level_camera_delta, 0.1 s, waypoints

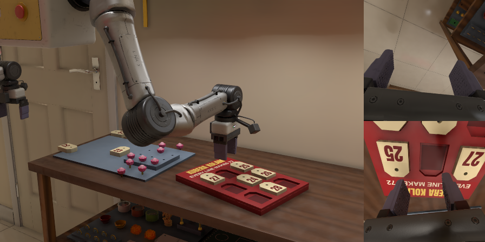R 130 418 1196, 0 100 -1, -53 -1 -85, 55. L -659 381 1558, 0 100 0, 94 0 -33, 94. Camera 499, 0 26 97, 100 1 0

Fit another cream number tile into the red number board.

R441500587501474500500 L500500500500500500500
